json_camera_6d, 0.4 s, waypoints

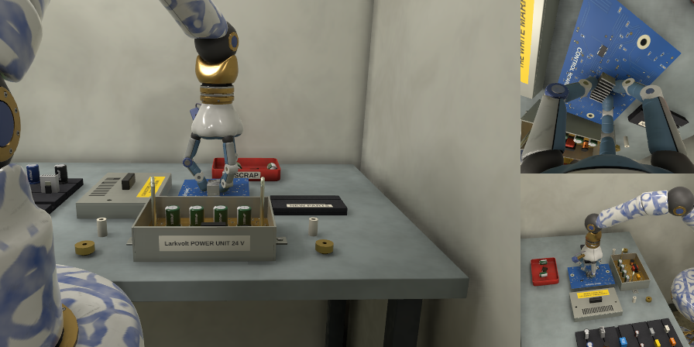R -78 19 824, -1 96 26, 100 0 5, 21, tips 0 -24 147, 13 9 144, -14 9 144. Base. Camera 274, 2 -96 -26
{"arm": {"position": [-0.078, 0.019, 0.824], "rotation": [-0.046, -0.264, 0.963, 0.999, 0.002, 0.048], "gripper": 0.021, "thumb": [0.000, -0.024, 0.147], "index": [0.013, 0.009, 0.144], "middle": [-0.014, 0.009, 0.144]}, "base": [0.000, 0.000, 0.000]}

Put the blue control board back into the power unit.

{"arm": {"position": [-0.071, -0.056, 0.770], "rotation": [-0.336, -0.251, 0.908, 0.942, -0.071, 0.329], "gripper": 0.004, "thumb": [0.000, -0.010, 0.141], "index": [0.004, 0.003, 0.139], "middle": [-0.005, 0.003, 0.139]}, "base": [0.000, 0.000, 0.000]}
